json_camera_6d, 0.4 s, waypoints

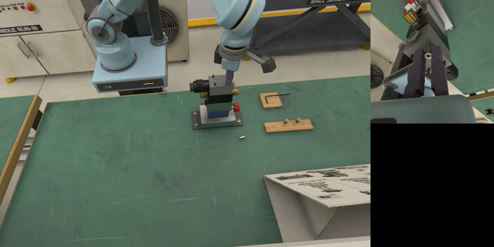R 122 -123 600, 6 56 83, -34 79 -51, 9. Base. Camera 654, -5 -56 -83
{"arm": {"position": [0.122, -0.123, 0.600], "rotation": [0.940, 0.247, -0.236, -0.336, 0.794, -0.506], "gripper": 0.009}, "base": [0.000, 0.000, 0.000]}

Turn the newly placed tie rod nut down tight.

{"arm": {"position": [0.121, -0.120, 0.600], "rotation": [0.923, 0.283, -0.259, -0.379, 0.783, -0.494], "gripper": 0.024}, "base": [0.000, 0.000, 0.000]}
